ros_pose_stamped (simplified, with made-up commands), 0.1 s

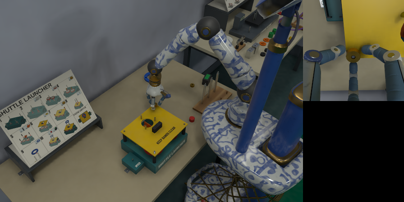R 448 228 901, -1 0 -100, 35 94 0, 37, tips 0 -26 147, 23 13 147, -23 13 147. Base. Camera -418 936 2022, 56 -44 -70, -62 -78 0
pose: {position: {x: 0.4476, y: 0.2279, z: 0.9014}, orientation: {x: -0.180, y: -0.984, z: 0.000, w: 0.004}}
gripper: {position: 0.0366}
thumb: {thumb_x: 0.0000, thumb_y: -0.0262, thumb_z: 0.1467}
index: {index_x: 0.0226, index_y: 0.0133, index_z: 0.1465}
middle: {middle_x: -0.0230, middle_y: 0.0131, middle_z: 0.1469}
base: {forward: 0.0000, left: 0.0000, turn_left: 0.000}

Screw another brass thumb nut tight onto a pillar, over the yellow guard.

pose: {position: {x: 0.4475, y: 0.2281, z: 0.9022}, orientation: {x: 0.059, y: -0.998, z: -0.001, w: 0.007}}
gripper: {position: 0.0365}
thumb: {thumb_x: 0.0000, thumb_y: -0.0264, thumb_z: 0.1467}
index: {index_x: 0.0220, index_y: 0.0137, index_z: 0.1467}
middle: {middle_x: -0.0239, middle_y: 0.0139, middle_z: 0.1471}
base: {forward: 0.0000, left: 0.0001, turn_left: 0.000}
